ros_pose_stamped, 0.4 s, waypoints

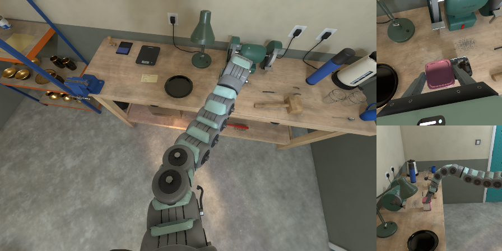R 868 -147 1038, 45 -4 -89, 1 -100 5, 81. Camera 275 9 1683, 36 6 -93, 16 -99 0
pose: {position: {x: 0.8677, y: -0.1468, z: 1.0382}, orientation: {x: 0.973, y: 0.011, z: 0.229, w: 0.024}}
gripper: {position: 0.0806}

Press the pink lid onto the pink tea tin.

pose: {position: {x: 0.8752, y: -0.2019, z: 1.0390}, orientation: {x: 0.973, y: 0.011, z: 0.229, w: 0.028}}
gripper: {position: 0.0680}
